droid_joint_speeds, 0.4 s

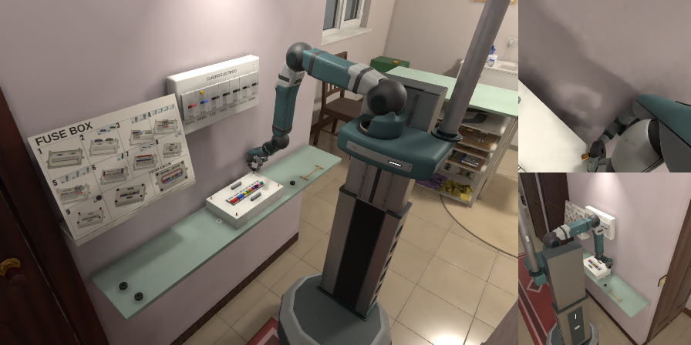R joints 91 74 103 -40 -3, 49 -526 86, -2 -10 -99, 2 -99 10, 9, tips 14 31 124, 16 64 125, 7 45 63. Torso joints 888. Base. Camera 1018 341 936, -63 -54 -56, -66 75 3

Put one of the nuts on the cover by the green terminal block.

[-0.02, 0.00, 0.00, 0.00, 0.01, 1.00, 0.006, 0.000, -0.001, 0.000, 0.000, 0.000, 0.000, 0.000, 0.000, 0.000, 0.000, 0.000, 0.000]
